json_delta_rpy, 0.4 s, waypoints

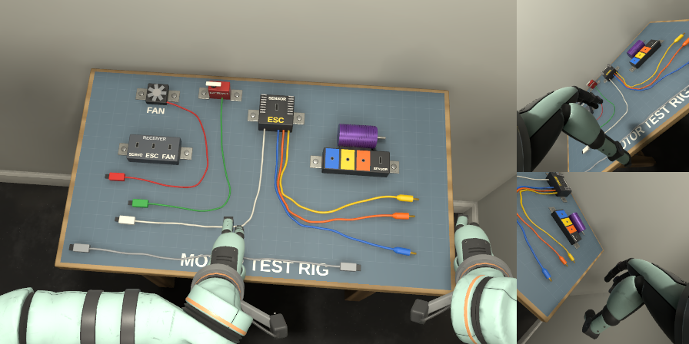R 488 -281 168, -4 -26 -97, 100 -6 -2, 36, tips 13 6 96, 13 72 95, 5 37 62. L 472 53 157, 0 0 -100, -100 0 0, 81, tips 13 10 103, 18 -89 104, 3 -90 105. Base. Camera 343 9 979, 31 1 -95, 3 -100 -1

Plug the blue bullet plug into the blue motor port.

{"right": {"position": {"x": 36.7, "y": 53.0, "z": -112.4}, "rotation": {"roll": -23.3, "pitch": 0.8, "yaw": -4.5}, "grip": 0.21, "thumb": {"thumb_x": 1.1, "thumb_y": 12.1, "thumb_z": -5.9}, "index": {"index_x": 0.6, "index_y": -13.8, "index_z": -3.7}, "middle": {"middle_x": 0.0, "middle_y": -0.1, "middle_z": 0.6}}, "left": {"position": {"x": 0.1, "y": 0.9, "z": -0.2}}}
